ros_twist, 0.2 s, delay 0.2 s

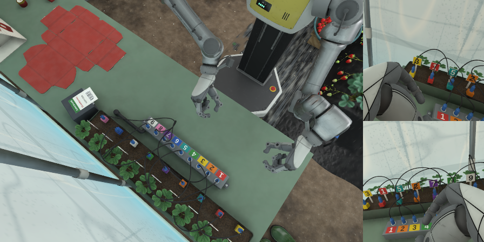R 640 72 1021, 19 69 -70, 97 -25 1, 10, tips 17 32 122, 18 70 124, 7 47 80, -11 44 71. L 659 310 1023, 35 -62 -70, -86 -52 3, 11, tips 17 -32 122, 18 -70 124, 7 -47 80, -11 -44 71. Base. Camera 932 191 1817, -23 -23 -95, -63 78 -3

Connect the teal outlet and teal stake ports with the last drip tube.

right_twist: {linear: {x: -0.001, y: 0.000, z: 0.002}, angular: {x: 0.00, y: 0.00, z: 0.00}}
right_gripper: {position: 0.010}
right_thumb: {thumb_x: 0.000, thumb_y: 0.000, thumb_z: 0.000}
right_index: {index_x: 0.000, index_y: 0.000, index_z: 0.000}
right_middle: {middle_x: 0.000, middle_y: 0.000, middle_z: 0.000}
right_ring: {ring_x: 0.000, ring_y: 0.000, ring_z: 0.000}
left_twist: {linear: {x: -0.001, y: 0.001, z: 0.000}, angular: {x: 0.00, y: 0.00, z: 0.00}}
left_gripper: {position: 0.011}
left_thumb: {thumb_x: 0.000, thumb_y: 0.000, thumb_z: 0.000}
left_index: {index_x: 0.000, index_y: 0.000, index_z: 0.000}
left_middle: {middle_x: 0.000, middle_y: 0.000, middle_z: 0.000}
left_ring: {ring_x: 0.000, ring_y: 0.000, ring_z: 0.000}
cmd_vel: {linear: {x: 0.000, y: 0.000}, angular: {z: 0.00}}
